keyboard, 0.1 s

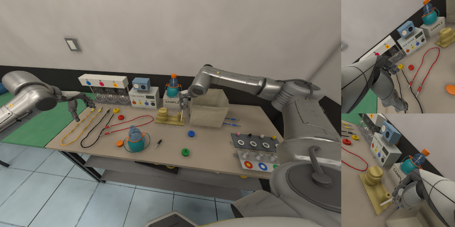R 80 452 559, 0 100 0, -36 0 93, 0, tips 17 41 134, 26 56 136, 6 53 135, -11 51 132. L -433 384 435, 0 100 0, -10 0 -99, 87, tips 10 1 134, 25 -102 136, 7 -103 136, -11 -103 132. Base. Head -18 42. Camera 602, 0 67 74, 100 0 0

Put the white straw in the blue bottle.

R> r17
